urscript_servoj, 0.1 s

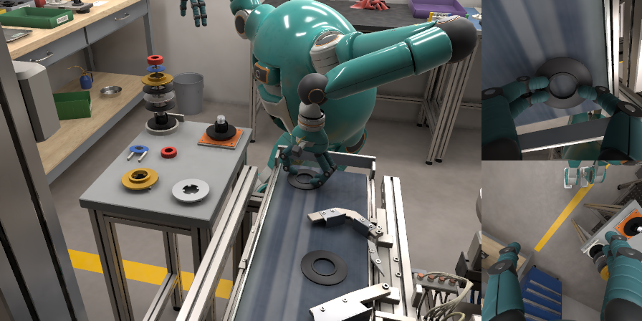R joints 27 145 38 114 -29 90 141, 317 -194 272, 0 0 -100, 0 100 0, 126, tips 0 -75 146, 12 74 147, -12 74 147. L joints 97 131 -85 139 -80 69 -33, 286 419 7, -1 0 -100, 47 -88 0, 40, tips 0 32 130, 12 -26 131, -12 -26 131. Torso joints 381. Base. Camera 831 1094 597, -40 -75 -53, -88 47 0
servoj([0.4636, 2.5238, 0.6581, 1.9938, -0.5134, 1.5664, 2.4689]) # right
rq_move(0) # right
set_thumb([0.000, -0.075, 0.146]) # right
set_index([0.012, 0.074, 0.147]) # right
set_middle([-0.012, 0.074, 0.147]) # right
servoj([1.6995, 2.2895, -1.4812, 2.4311, -1.3964, 1.2039, -0.5709]) # left
rq_move(173) # left
set_thumb([0.000, 0.032, 0.130]) # left
set_index([0.012, -0.026, 0.131]) # left
set_middle([-0.012, -0.026, 0.131]) # left
set_torso([0.381])
set_base([0.000, 0.000, 0.0000])

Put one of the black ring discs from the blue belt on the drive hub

servoj([0.4632, 2.5241, 0.6581, 1.9946, -0.5134, 1.5655, 2.4692]) # right
servoj([1.7648, 2.3187, -1.4364, 2.4208, -1.3250, 1.2969, -0.5954]) # left
rq_move(204) # left
set_thumb([0.000, 0.023, 0.127]) # left
set_index([0.012, -0.023, 0.129]) # left
set_middle([-0.012, -0.023, 0.129]) # left
set_base([0.000, 0.000, 0.0002])
